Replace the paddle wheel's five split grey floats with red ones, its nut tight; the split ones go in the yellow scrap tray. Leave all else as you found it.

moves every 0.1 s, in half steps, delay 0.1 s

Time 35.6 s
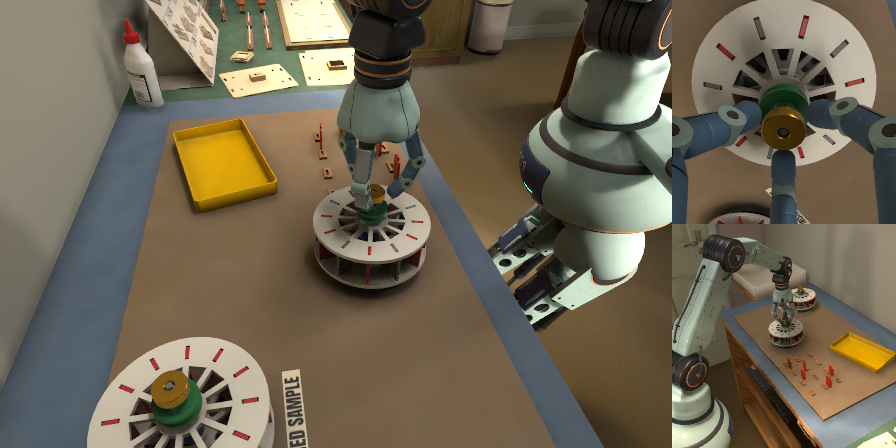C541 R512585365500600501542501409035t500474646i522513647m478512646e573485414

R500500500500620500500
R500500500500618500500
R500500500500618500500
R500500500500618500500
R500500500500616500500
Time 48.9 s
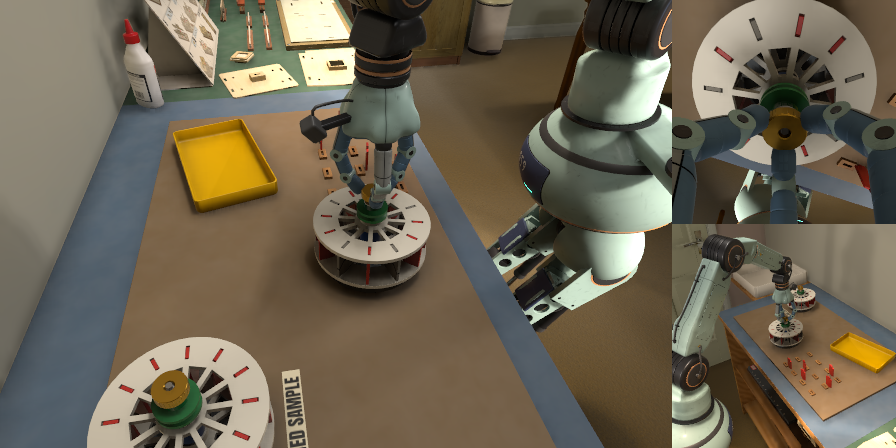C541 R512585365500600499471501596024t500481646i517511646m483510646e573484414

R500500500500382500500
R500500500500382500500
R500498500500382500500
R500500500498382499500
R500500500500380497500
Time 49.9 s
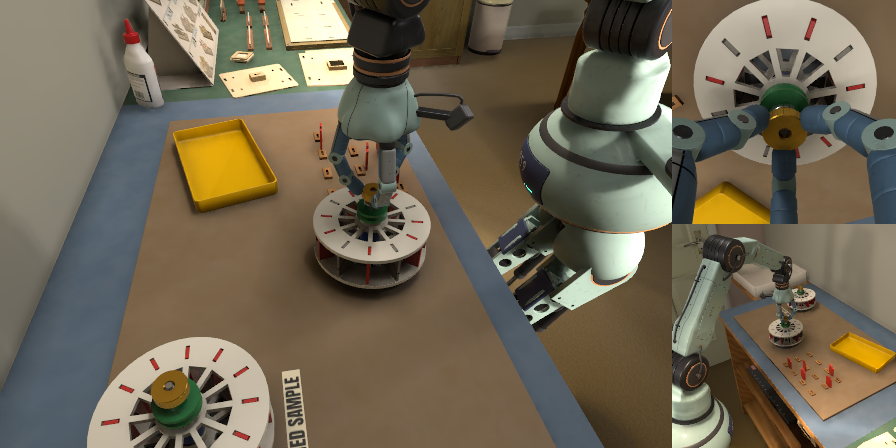C541 R512585365500600501442501418024t500481647i517511646m483510646e573485414

R500498500501382498500
R501500498501382498500i486488492
R501500498498380499500
R502500501498382499500
R502498501500382500500
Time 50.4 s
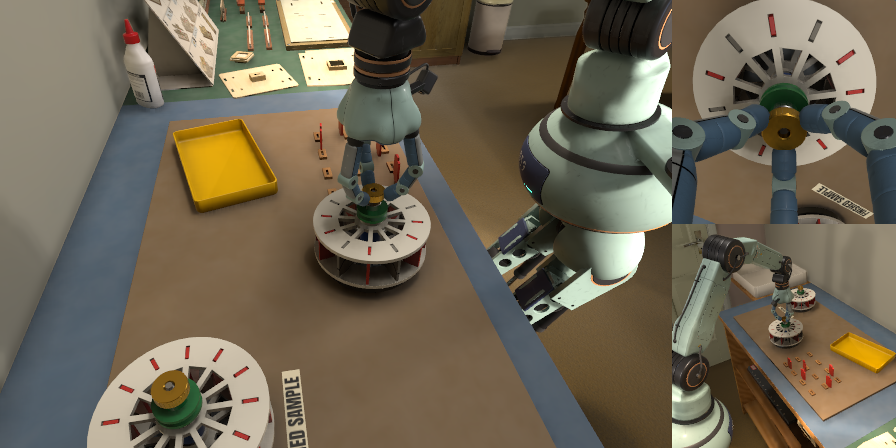C541 R512585365500600500549500413024t500480647i518510646m483510646e573485414

R501498498500382500500
R503498500500382500500
R502496501500380500500
R502496501501382498500
R500496500501394498500
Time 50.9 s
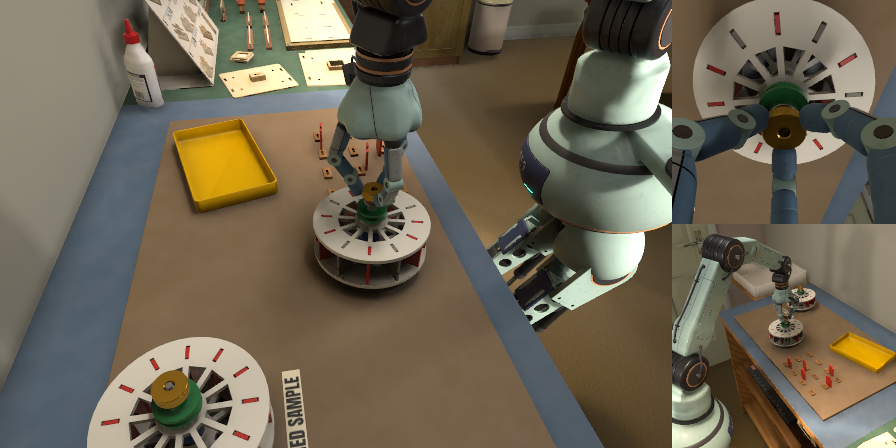C541 R512584365499600500600501504024t500480647i518510646m483510646e573484414

R500498500500436500500
hold
hold
R500498500500500500500
R500486500
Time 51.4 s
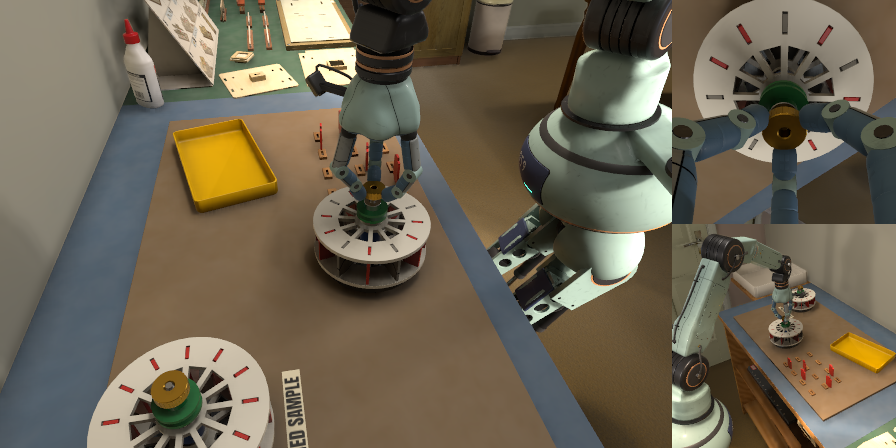C541 R512584365499600500591501543024t500480647i518510646m483510646e573484414

R502474497500502500500
R511472481500512500500
R518480461500528500500i485490492m515491492
R526498440500560500500
R536518427500590500500
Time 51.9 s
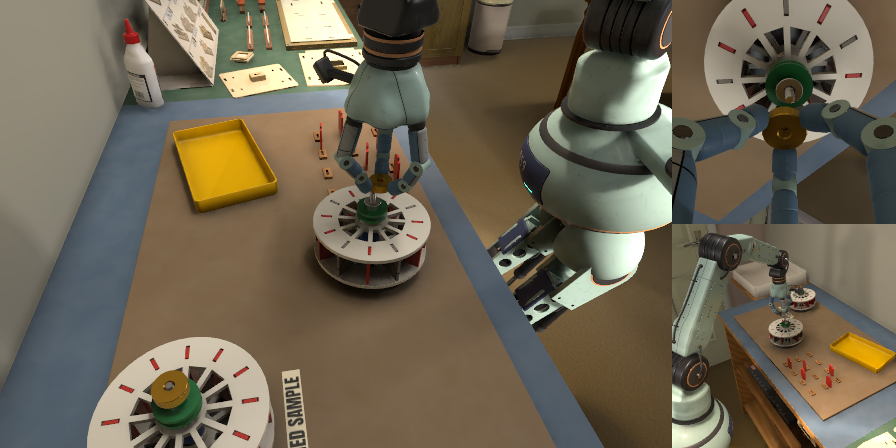C541 R515578359499600500596501528024t500480647i518510646m483510646e575484412

R537528421500604500500
R538532424500608500500
R537532425499608502500
R537534425499608502500
R536536427500608500500
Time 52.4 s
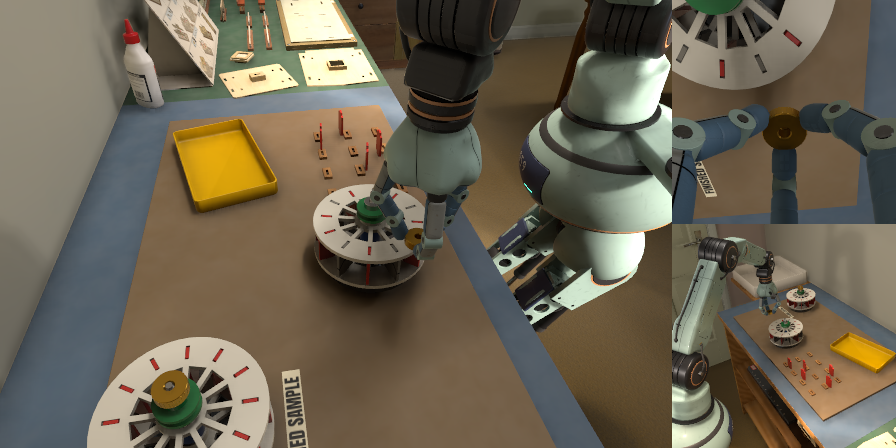C541 R525586338499600501577501436024t500480647i518510646m483510646e576491399

R532540432500608500500
R527556443499608502500
R520570458499604502500
R515580476499590502500
R504578491497568500500
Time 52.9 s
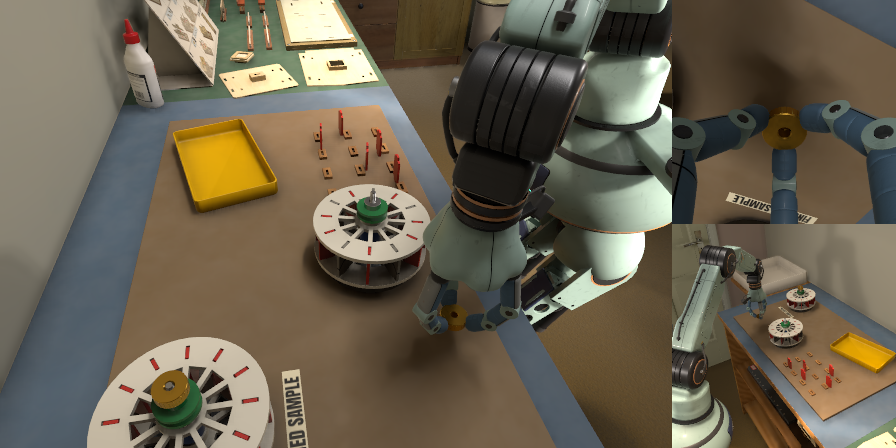C541 R533602323500600501488501401024t500480647i518510646m483510646e575502387

R501560498497540500500
R499536502500514500500
R500516500500502500500
hold
hold
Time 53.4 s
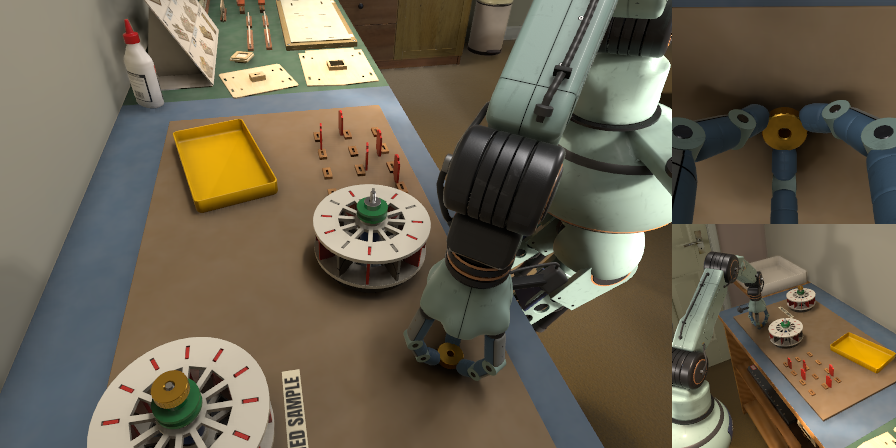C541 R533613322500600501464501407024t500480647i518510646m483510646e573506385

hold
Rt500507497i492495496m508495496
Rt500500501i499500500m501500500
Rt500498500i502501500m498501500
Rt500496500i504502500m497502500
Rt500489499i509505500m491505500
Rt500489499i510505500m490506500
Rt500493499i506503500m493504500
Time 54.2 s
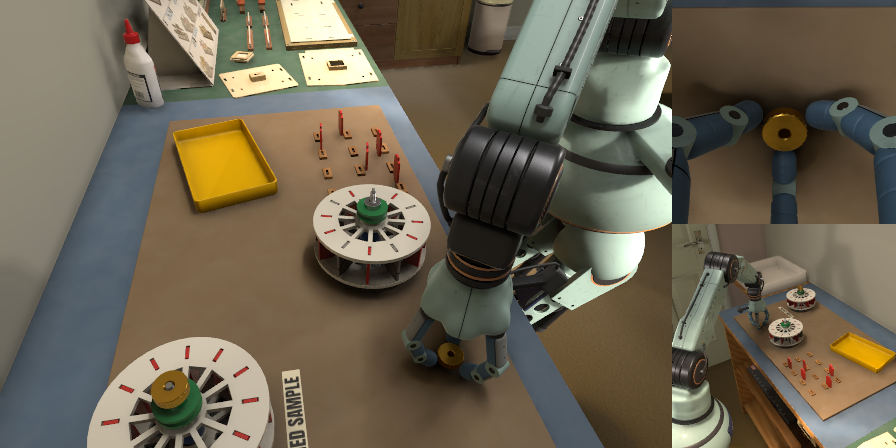C541 R533613322500600501464501407042t500470647i526515646m475514646e573506385

Rt500498500i502501500
R500492500
R500476500
R499450502
R498420503
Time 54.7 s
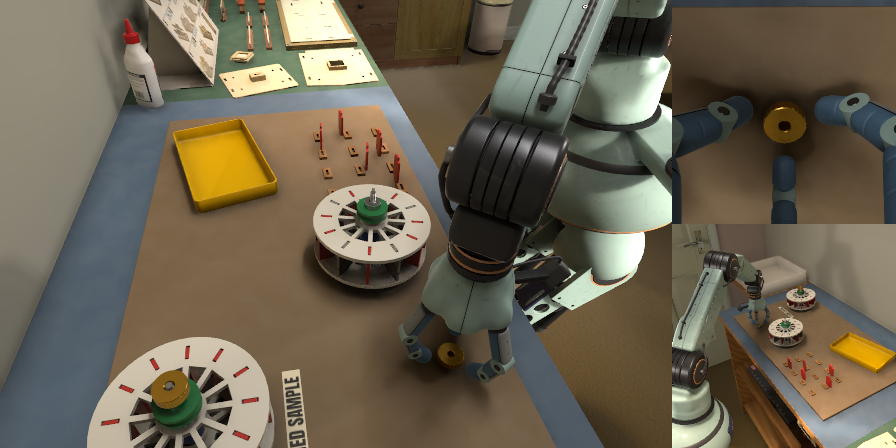C541 R533607322500600500464501407048t500468647i528516646m472516646e574503386

R490406520
R479406546
R464420573
R454440595
R449456604
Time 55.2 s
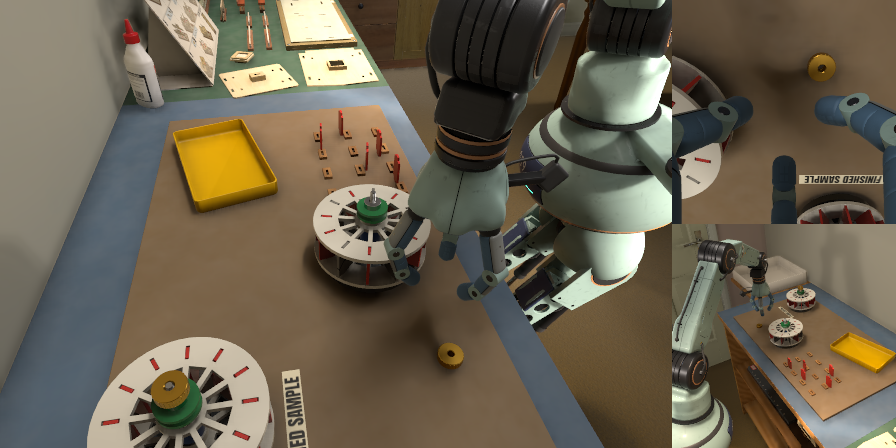C541 R524584340500600500464500407048t500468647i528516646m472516646e576490400

R448460606
R450466600
R455476593
R467494570
R480512542
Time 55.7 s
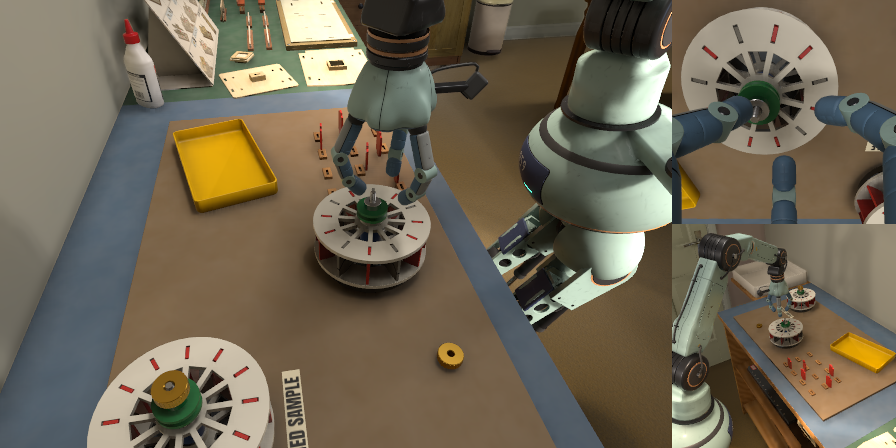C541 R513578363500600500464500407048t500468647i528516646m472516646e575483414

R492518514
hold
R500502500
hold
hold
Rt500496501i503502501m497502501
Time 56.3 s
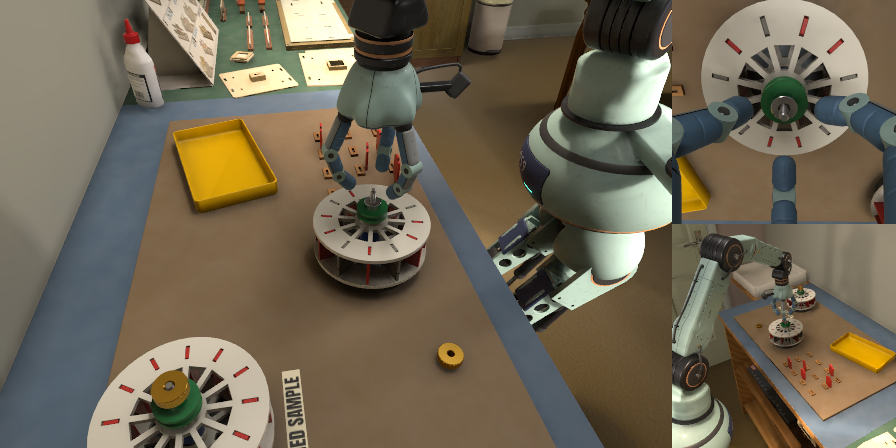C541 R512580365500600501464501407048t500468647i528516646m472516646e574484415

Rt500476503i520512503m479512503
Rt500448496i545526497m455526497
Rt500435484i559534485m443533486
Rt500448479i550529479m451528479
Rt500471483
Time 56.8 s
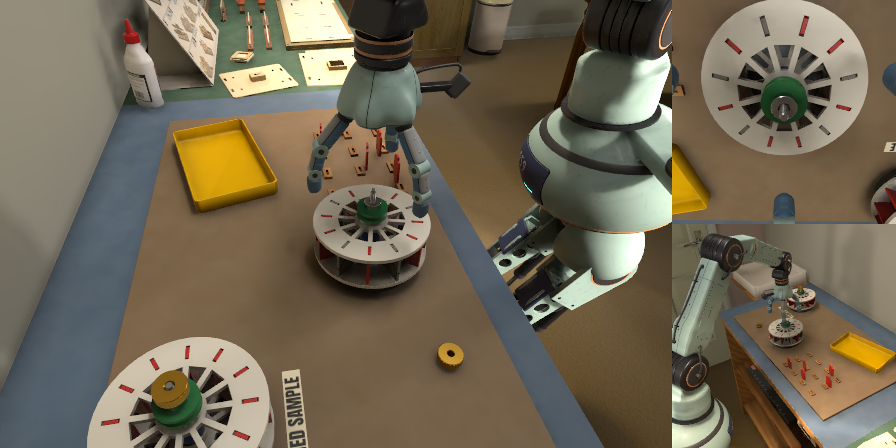C541 R512580365500600501464501407142t500403636i584548639m417548639e574484415

Rt500488491
Rt500494495
Rt500496495
Rt500499497
Rt500502501i496498502m504498503
